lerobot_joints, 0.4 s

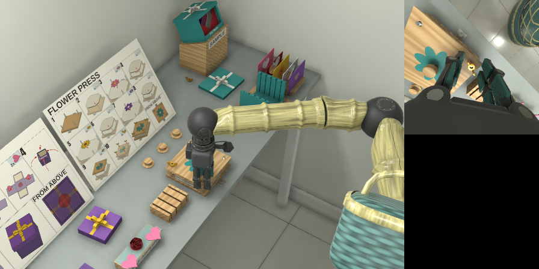R joints 94 38 88 104 93 90 -165, 729 -89 866, 0 0 -100, -78 63 0, 40. Torso joints 525. Base. Camera -182 441 2143, 60 -35 -72, -50 -87 0
{"j1.pos": 93.9, "j2.pos": 37.8, "j3.pos": 87.7, "j4.pos": 104.0, "j5.pos": 93.1, "j6.pos": 89.8, "j7.pos": -164.8, "grip.pos": 35, "t1.pos": 525.2, "forward.pos": 0.0, "left.pos": 0.0, "turn_left.pos": 0.0}

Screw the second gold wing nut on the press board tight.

{"j1.pos": 94.0, "j2.pos": 37.9, "j3.pos": 87.8, "j4.pos": 104.0, "j5.pos": 93.2, "j6.pos": 89.7, "j7.pos": -165.5, "grip.pos": 0, "t1.pos": 524.7, "forward.pos": 0.0, "left.pos": 0.0, "turn_left.pos": 0.0}
